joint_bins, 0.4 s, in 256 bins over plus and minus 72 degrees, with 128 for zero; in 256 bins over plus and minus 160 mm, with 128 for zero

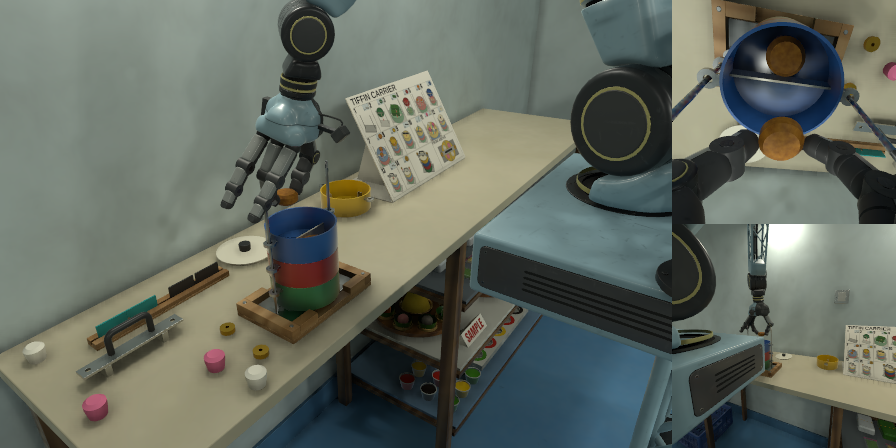R joints 19 22 42 130 -35 25 -48, 572 160 228, 20 8 -98, -13 99 5, 40, tips 0 -35 175, 30 117 164, 0 28 178, -30 114 166. Torso joints 557. Base. Camera -72 759 592, 59 -67 -45, -76 -64 -4

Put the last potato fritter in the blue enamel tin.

119 133 118 129 119 121 136 42 128 128 128 128 128 128 128 128 128 128 128 128 128 128 128 128
